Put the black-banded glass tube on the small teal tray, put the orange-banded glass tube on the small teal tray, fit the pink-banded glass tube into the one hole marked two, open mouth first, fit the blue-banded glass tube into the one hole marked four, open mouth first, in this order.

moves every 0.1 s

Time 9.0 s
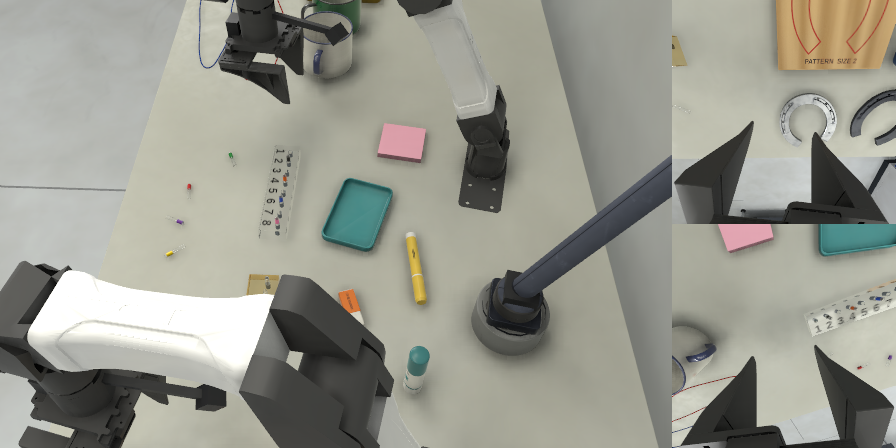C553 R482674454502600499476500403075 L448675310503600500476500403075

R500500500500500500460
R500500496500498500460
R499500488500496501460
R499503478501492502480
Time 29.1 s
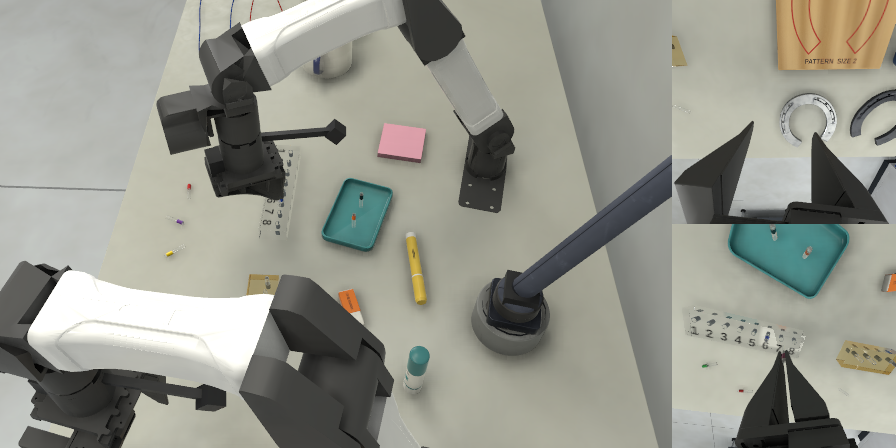C553 R477683404494600501534503406005 L448675310503600500476500403075

R504493552500517500500
R505497553500517500500
R505499548500515500500
R504500543500514500500
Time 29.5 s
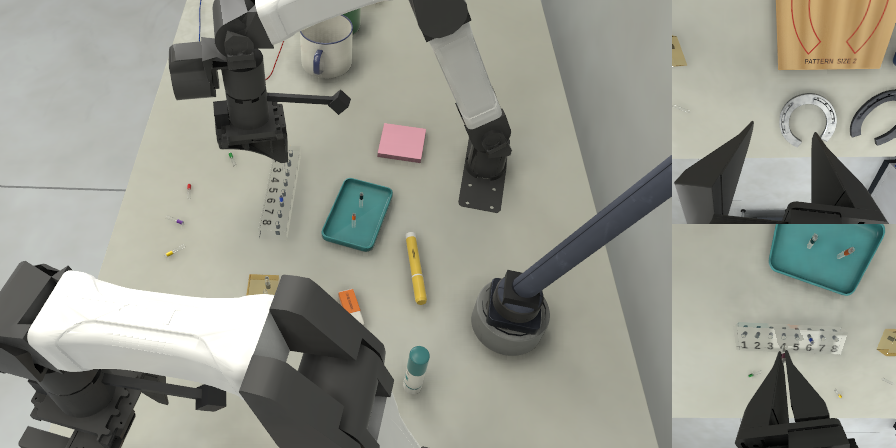C553 R479682422495600502515503401005 L448675310503600500476500403075

R503502534500511500500
R503505526500508500500
R502509517500505500500
R501511510
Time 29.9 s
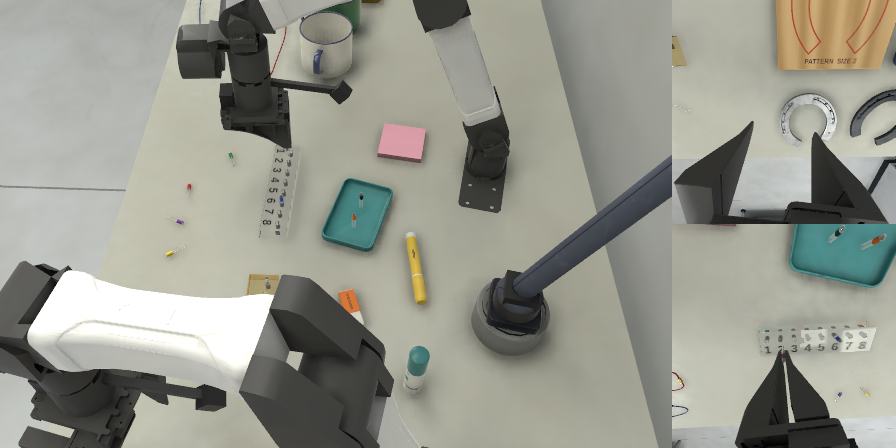C553 R480685430496600503506503400005 L448675310503600500476500403075

R500510504
R500509502500501501500
R500507502
hold
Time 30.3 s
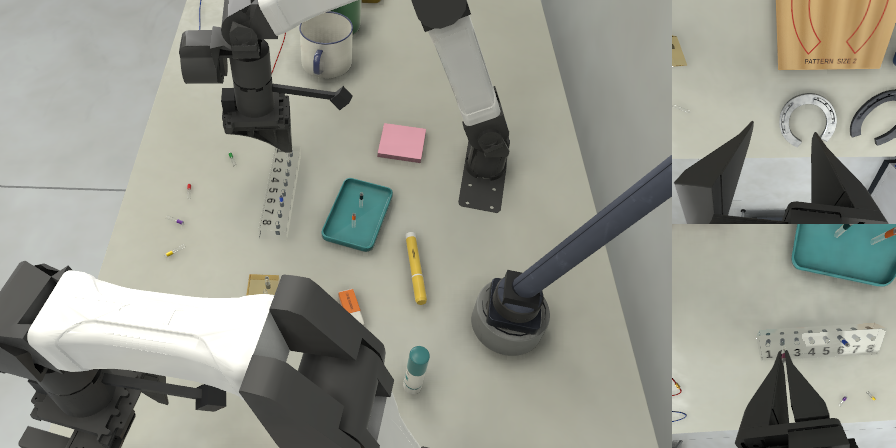C553 R480687431495600503506503400005 L448675310503600500476500403075

R500502501
hold
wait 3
R501503503
R501506504
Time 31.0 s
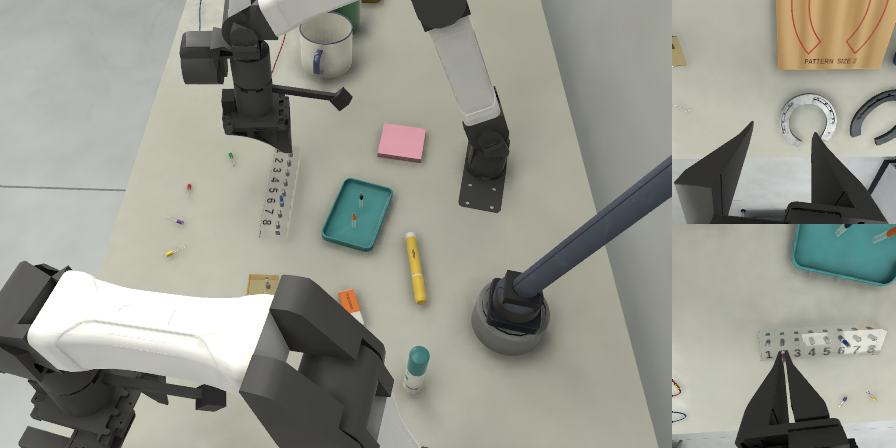C553 R480688431495600503505503400005 L448675310503600500476500403075

R501509504
R500510502
hold
hold
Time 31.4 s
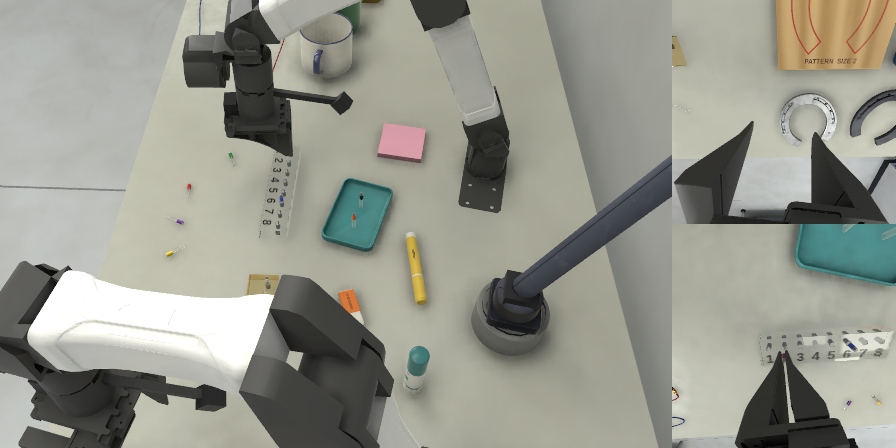C553 R480691432494600503505503400005 L448675310503600500476500403075

R500503502
hold
hold
R500506501
R500509502
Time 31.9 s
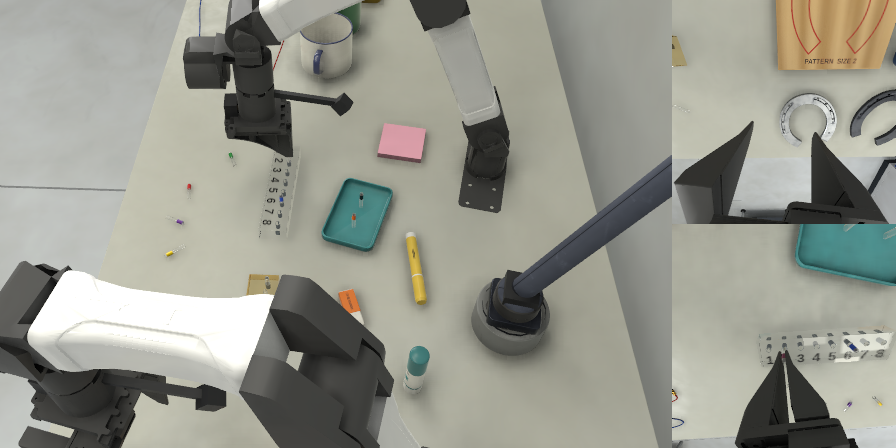C553 R480691432494600503505503400005 L448675310503600500476500403075

R500511502
R500510502
R500508502
hold
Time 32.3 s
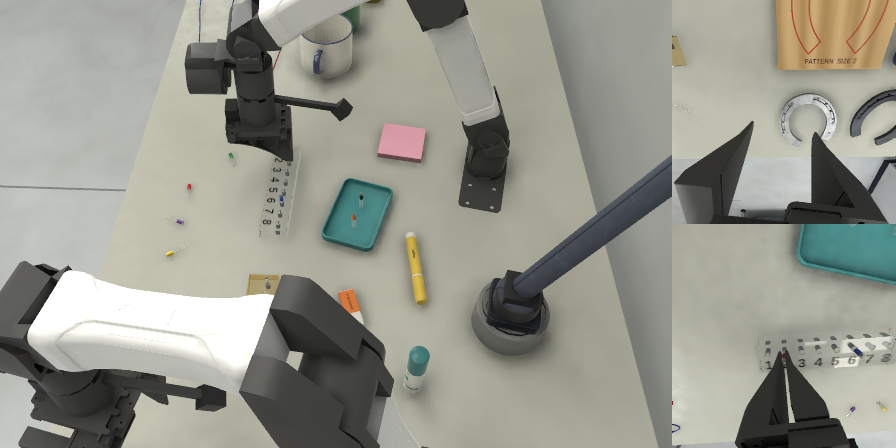C553 R480694432494600503505503400005 L448675310503600500476500403075

R500504501
hold
hold
R500504502500500500515
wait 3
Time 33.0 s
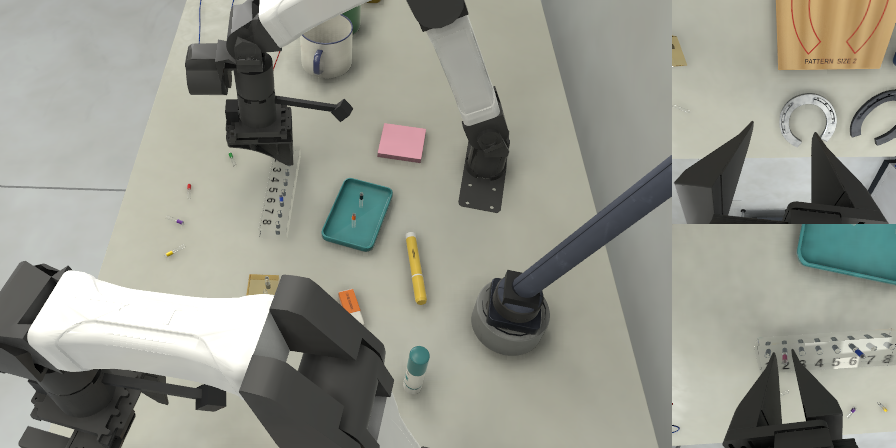C553 R480694432494600503505503400020 L448675310503600500476500403075

R500501501
R500497501
R501491502
R500483502
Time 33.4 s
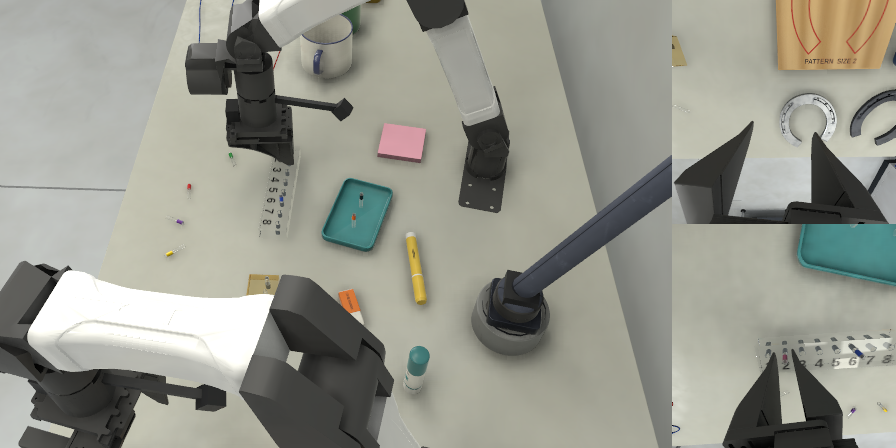C553 R480693432495600503505503400020 L448675310503600500476500403075

R498478497500499500500
R496480488500496501500
R495485478500493501500
R496492465500489501500
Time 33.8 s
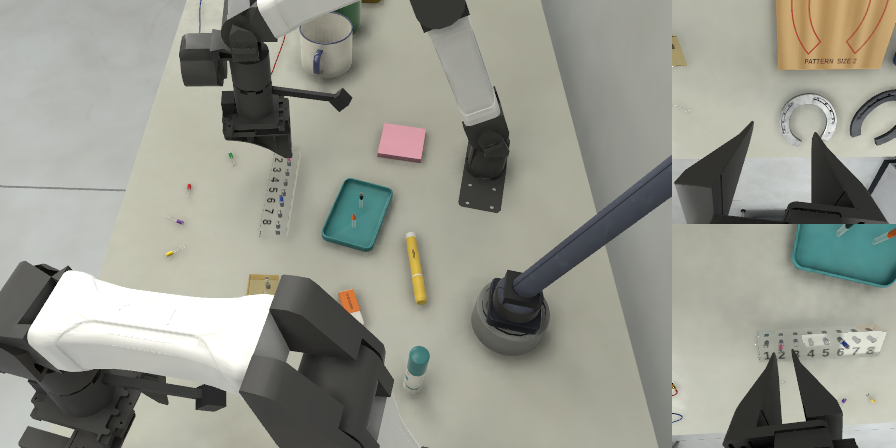C553 R479688429495600502509503400020 L448675310503600500476500403075

R497497458500487501500
R499502457500487500500
R500504463500488499500
R499504470501491499500
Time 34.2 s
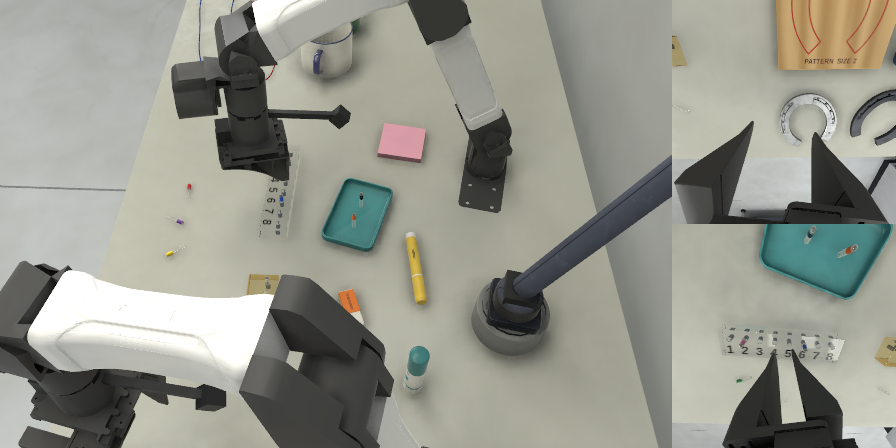C553 R479687415494600501524503403020 L448675310503600500476500403075

R498503478500493500500
R499503486
R500502493
R499502496
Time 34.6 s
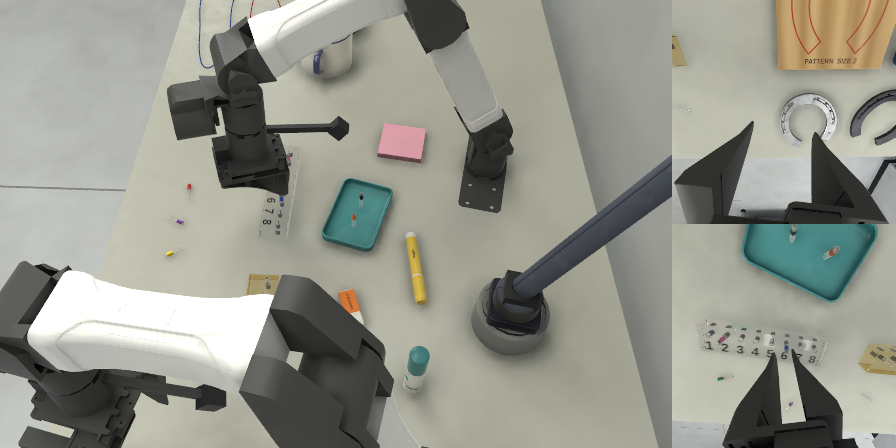C553 R478688409494600501529503404020 L448675310503600500476500403075

hold
hold
hold
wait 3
R498505497
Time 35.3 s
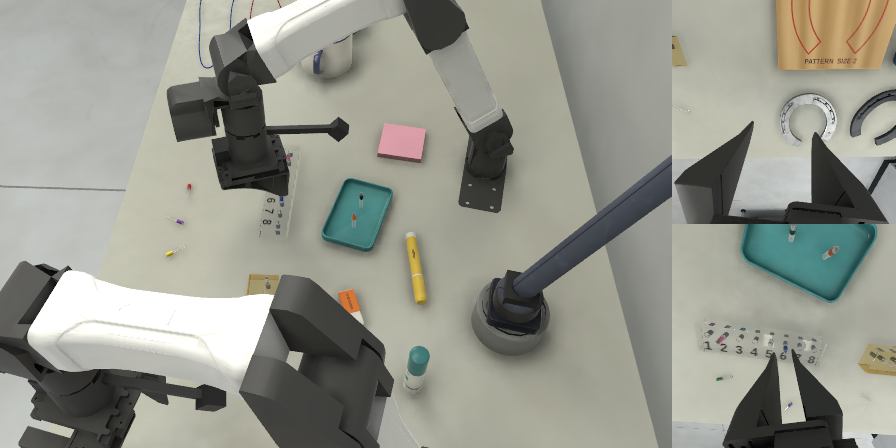C553 R478688409494600501530503405020 L448675310503600500476500403075

R497508497
R497511497
R498513497500500500497
R500512498500500499496
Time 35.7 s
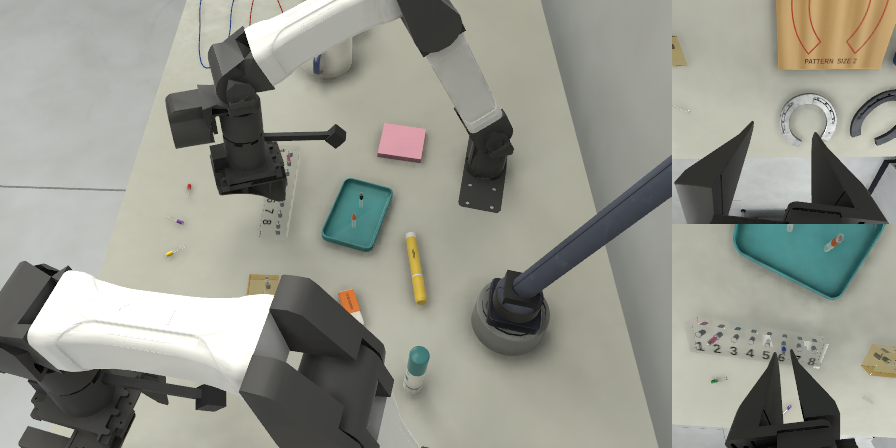C553 R477691408493600501530503405016 L448675310503600500476500403075

R500510499501500499497
R500507500
R501505500500500500497
hold
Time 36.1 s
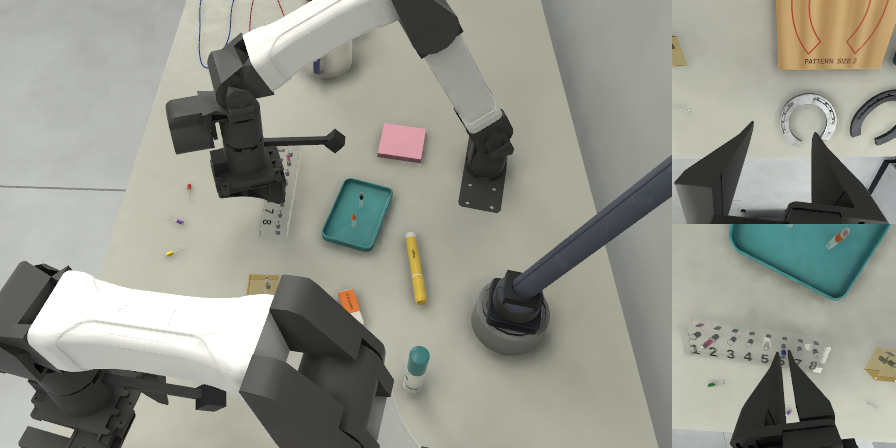C553 R477693408494600501529503404011 L448675310503600500476500403075

R501502498500499499497
hold
R500500500500500500497
hold
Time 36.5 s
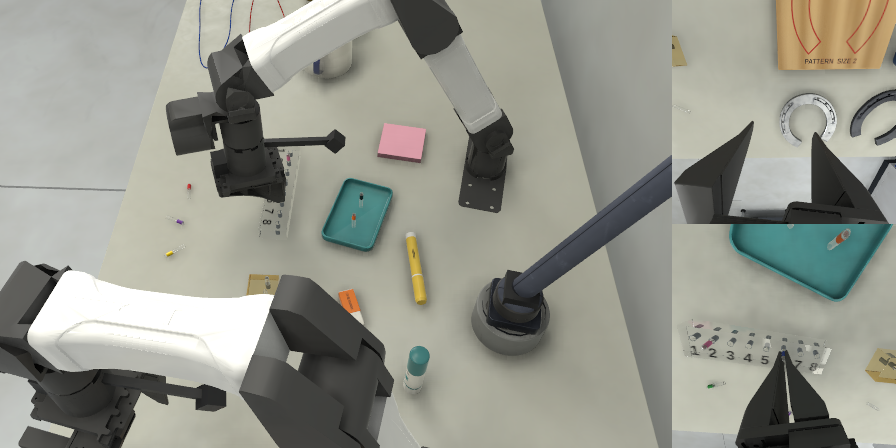C553 R477693408494600501530503405004 L448675310503600500476500403075

hold
R501499499
R500496499
R500491499500500500508
R499485499
R499482498
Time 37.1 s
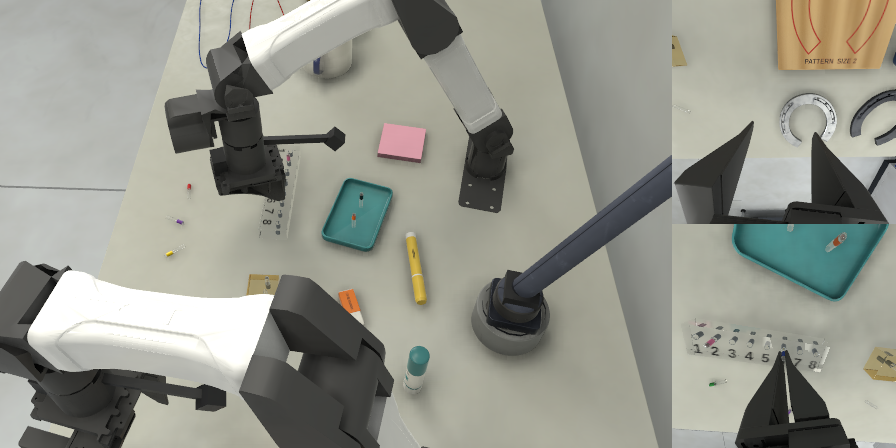C553 R477692408495600502530503405005 L448675310503600500476500403075

R500481500
R501483505500501501500
R501487510500503501500
R501492518500506501500
